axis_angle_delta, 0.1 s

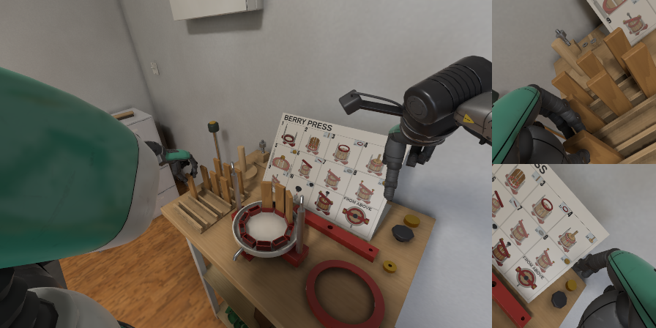R 559 -262 293, 0 0 -100, 100 -1 0, 96, tips 15 -12 123, 23 106 124, 6 106 125, -10 40 66, -21 39 60. L 577 328 120, 12 -3 -99, -95 27 -12, 16, tips 15 -30 124, 24 -61 125, 6 -62 125, -10 -40 66, -21 -39 60. Base. Camera 119 -205 580, 71 44 -54, 47 -88 -10

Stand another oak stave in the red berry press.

right position: 0.0 0.0 0.0; thumb: 0.0 0.0 0.0; index: 0.0 0.0 0.0; middle: 0.0 0.0 0.0; ring: 0.0 0.0 0.0; little: 0.0 0.0 0.1
left position: 0.0 0.0 0.1; gripper: 1.0; thumb: 0.0 -0.3 0.0; index: 0.0 0.4 0.0; middle: 0.0 0.4 0.0; ring: 0.0 0.0 0.0; little: 0.0 0.0 0.0
base: 0.0 0.0 0.0
